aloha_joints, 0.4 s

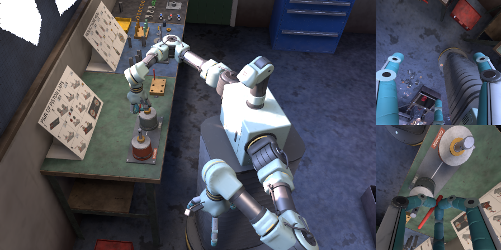R joints 97 63 -93 112 129 -116 101, 441 -359 202, 0 -8 -100, 97 -24 2, 4, tips 0 -14 133, 6 5 133, -6 5 132. L joints 137 73 -99 123 -117 146 -49, 305 368 385, 0 0 -100, 72 -70 0, 142, tips 0 82 147, 71 -41 147, -71 -41 147. Torso joints 389. Base. Camera 533 850 1390, -19 -65 -73, -97 25 2
[2.394, 1.280, -1.735, 2.143, -2.043, 2.555, -0.847, 1.00, 0.000, 0.082, 0.147, 0.071, -0.041, 0.147, -0.071, -0.041, 0.147, 1.688, 1.102, -1.626, 1.949, 2.260, -2.029, 1.768, 0.03, 0.000, -0.014, 0.133, 0.006, 0.005, 0.133, -0.006, 0.005, 0.132, 0.389, 0.000, 0.000, 0.000]

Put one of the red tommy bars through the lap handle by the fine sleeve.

[2.395, 1.281, -1.735, 2.144, -2.043, 2.556, -0.847, 1.00, 0.000, 0.082, 0.147, 0.071, -0.041, 0.147, -0.071, -0.041, 0.147, 1.598, 1.094, -1.631, 1.986, 2.161, -1.890, 1.874, 0.00, 0.000, -0.010, 0.131, 0.002, 0.002, 0.130, -0.003, 0.002, 0.130, 0.389, 0.000, 0.000, 0.000]
